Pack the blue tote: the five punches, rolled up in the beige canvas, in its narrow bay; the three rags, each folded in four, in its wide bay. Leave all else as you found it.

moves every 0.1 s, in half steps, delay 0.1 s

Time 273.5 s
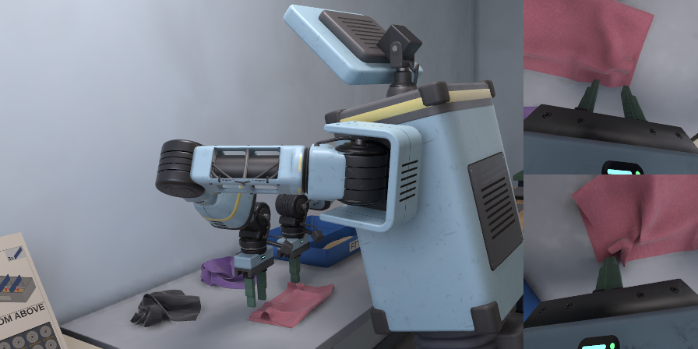C508 R515634628500600500450500413000e573556673 L489632581500600500451500413040e459539521

R489502483 L498518501
R491502482 L500516500
R492504486 L503512500
R493504488 L501510502
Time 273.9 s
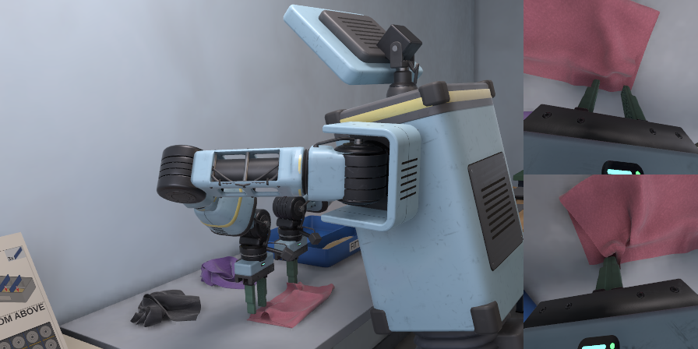C508 R513635625500600500450500413000e570557671 L489636581500600500451500413040e459542522

R494504489 L500508500
R495504491 L499506498
R495506491 L500504500
hold
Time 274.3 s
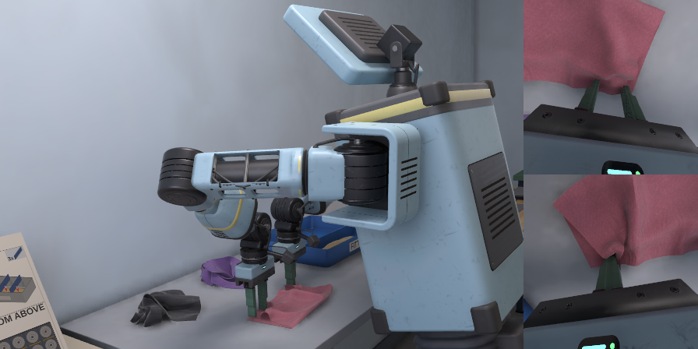C508 R512636622500600500450500413000e568558669 L489637581500600500451500413040e460543522

L500502500
hold
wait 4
R500502500 L500502500
hold
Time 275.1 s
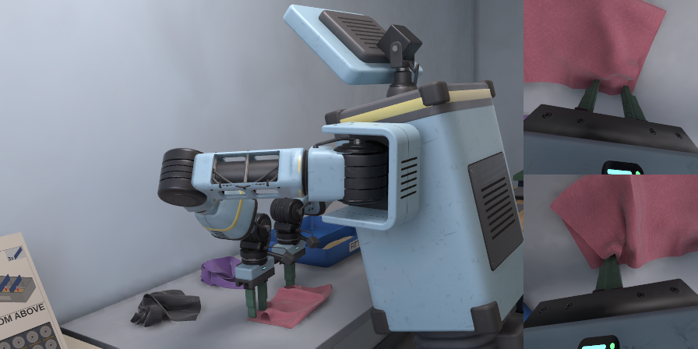C508 R511637622500600500450500413000e567558669 L489638581500600500451500413040e460543523

R500502500 L500502500
R500502500 L500502500
hold
hold
hold
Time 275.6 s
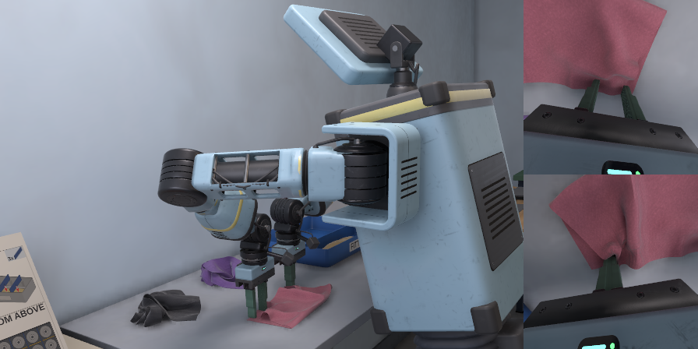C508 R512637622500600500450500413000e567559669 L489638581500600500451500413040e460543523

R500502503
R505502509
R508502514
R508502514
R507502515
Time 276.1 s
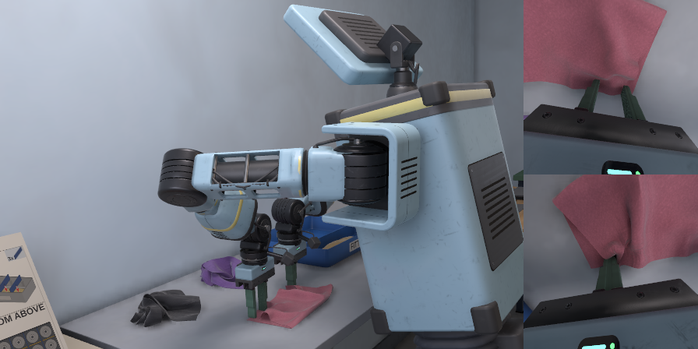C508 R513637624500600500450500413000e568559670 L489638581500600500451500413040e460543523

R507502515
R508502517
R510502515
R510502515
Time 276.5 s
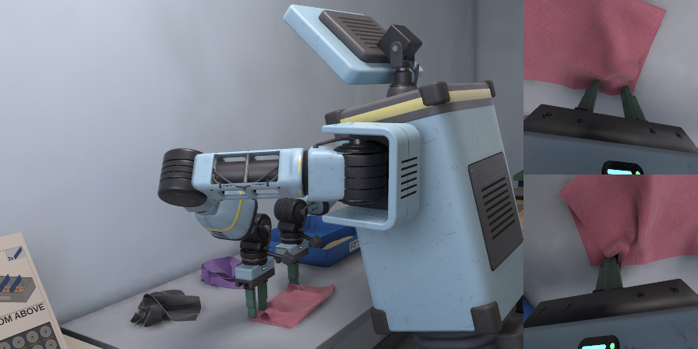C508 R514638627500600500450500413000e571558671 L489638581500600500451500413040e460543523

R508502514
R507502515
R508502517
R507502512
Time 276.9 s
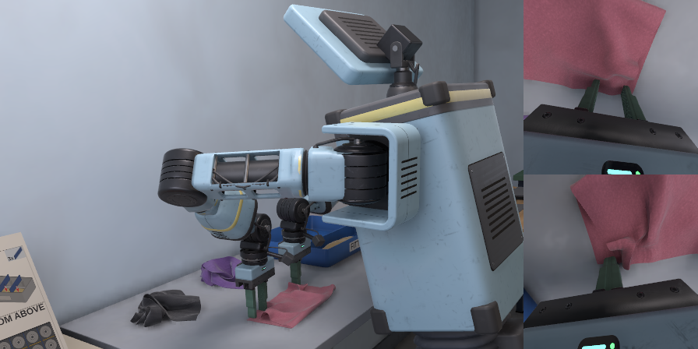C508 R516638630500600500450500413000e574558673 L489638581500600500451500413040e460543523

R503502508
hold
hold
hold
R500486500502500499513 L498484497
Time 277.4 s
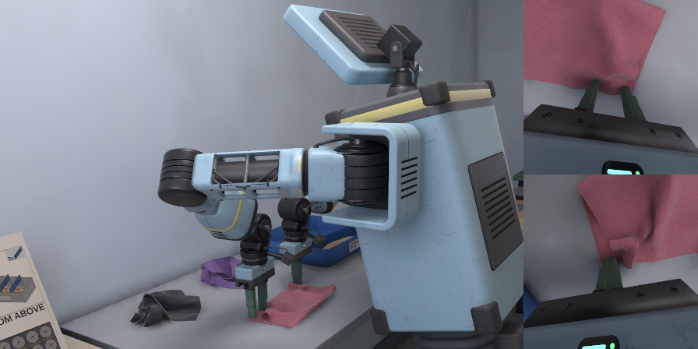C508 R517638631500600500450500413000e575558674 L489638581500600500451500413040e460543523

R500468497502500499525 L496466495
R499458496 L496454495
R502462496500498500523 L499454496
R502462496 L498454497
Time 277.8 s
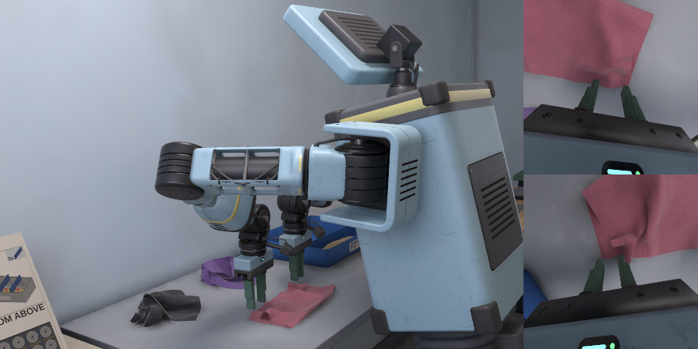C508 R517631630500600501450501413032e575555675 L488631580500600500451500413040e459540520

R501462494500500500512 L498456497
R499462496 L496456495
R499464496 L496458495
R500478497 L498474497
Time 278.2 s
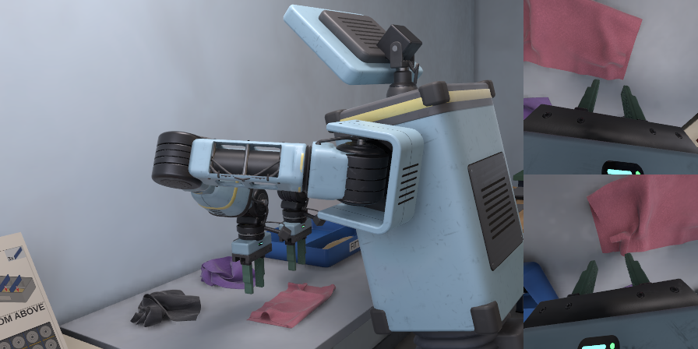C508 R517623629500600501451501413050e575550676 L488621579500600500451500413040e459534517

R502492499
L500500500500502500500
hold
hold
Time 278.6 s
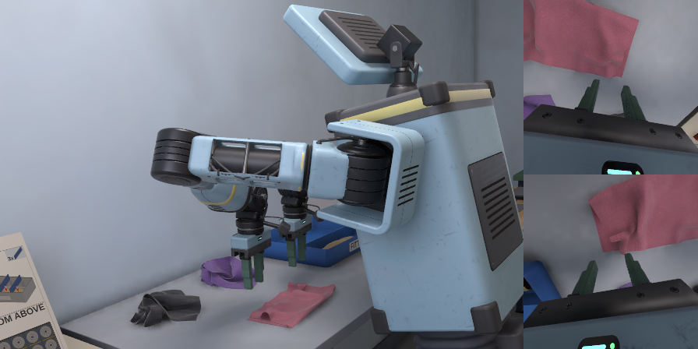C508 R517621629500600501451501413050e576549676 L488619579500600500450500413040e459532515

R497502487 L479494489
R496502472499500498503 L456486476e496486460
R494502464 L446484471
R494502464498500501500 L448484470
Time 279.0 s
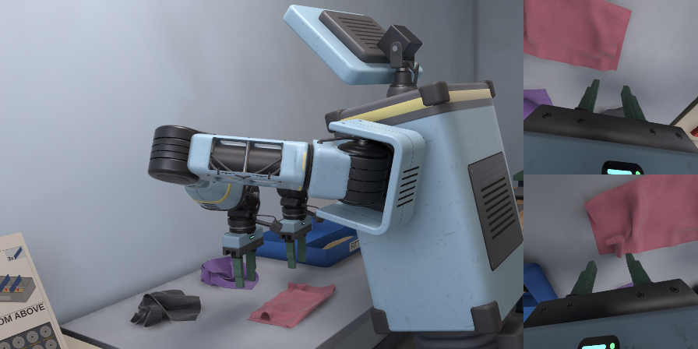C508 R517621625501600500451500413053e574550675 L482616576500600500450500413040e458531511

R497504464498500501500 L448484470498502501500
R499506463 L449484471
R496508460 L449484471
R495510458 L448484472
